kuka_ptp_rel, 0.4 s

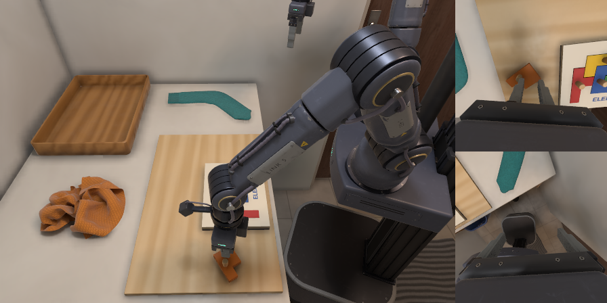R joints -4 8 11 100 -21 78 21, 396 -204 295, 0 0 -100, 0 -100 0, 110. L joints 35 27 -7 99 -17 42 -18, 368 490 66, 0 0 -100, 19 -98 0, 28. Torso joints 518. Base. Camera 236 825 735, 26 -67 -70, -93 -37 0

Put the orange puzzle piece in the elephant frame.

L: PTP_REL {A1 1.61, A2 0.73, A3 -1.20, A4 -2.47, A5 2.17, A6 0.61, A7 2.33}
